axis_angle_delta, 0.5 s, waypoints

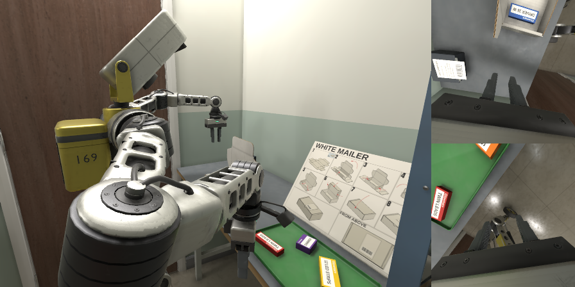R 197 -372 83, 0 0 -100, -73 -69 0, 54. L 554 269 211, 1 0 -100, -98 21 -1, 25. Base. Camera -81 -677 455, 54 81 -23, 83 -56 -1

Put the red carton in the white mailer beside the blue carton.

right position: 11.8 5.1 0.1; rotation: 0.00 0.01 -1.00 32.8
left position: 0.0 0.0 0.0
base: 0.0 0.0 0.0
